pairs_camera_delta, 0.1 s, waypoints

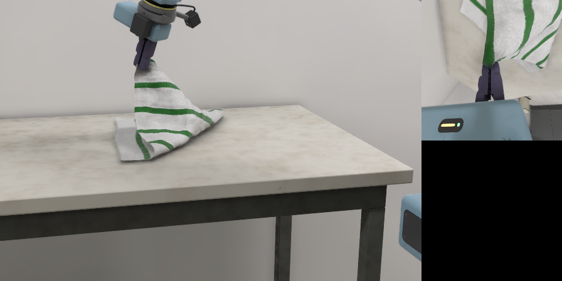R -125 -145 1289, -30 84 46, 77 49 -40, 2. Camera 1188, 1 -97 -26

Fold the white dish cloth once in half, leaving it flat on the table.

position x=-19 y=-7 z=-14 rotation rx=+3.8 ry=-7.5 rz=-0.9 grip=-2
